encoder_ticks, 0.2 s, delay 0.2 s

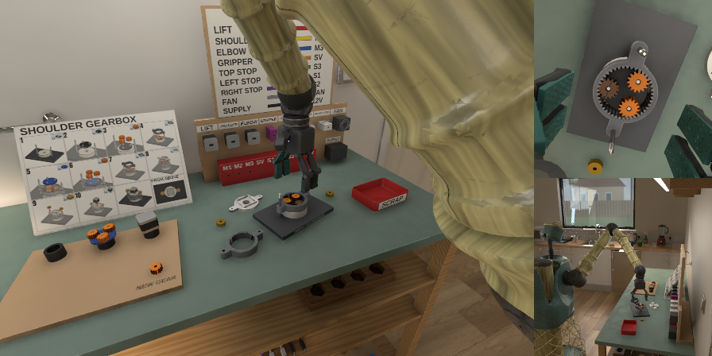R joints 140 17 -89 125 -126 52 -154, 158 -731 936, 0 0 -100, 42 -91 0, 92. Torso joints 526. Camera 365 -162 1263, -20 -86 -47, -97 24 -3
3644,2243,1035,3473,612,2638,298,92,526

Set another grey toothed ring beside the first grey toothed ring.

3644,2290,1083,3483,659,2573,267,92,526
